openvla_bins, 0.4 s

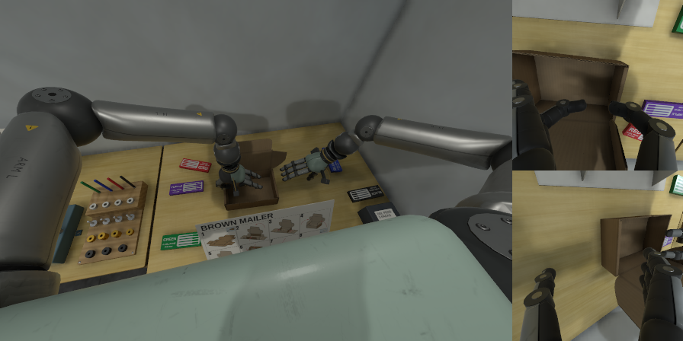R 177 23 725, -51 48 71, -85 -14 -51, 126, tips 0 -75 145, 23 74 147, 0 74 147, -23 74 147. L -85 66 693, 0 53 85, -99 14 -9, 30, tips 0 25 129, 23 -100 131, 0 -23 130, -23 -103 129. Base. Head -12 58. Camera 1537, 0 -53 -85

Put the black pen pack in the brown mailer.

128 128 128 128 128 128 255 128 128 128 128 128 128 128 128 128 128 128 128 128 128 128 128 128 128 216 128 162 143 128 145 141 128 92 142 128 147 141 128 128 128 128 128
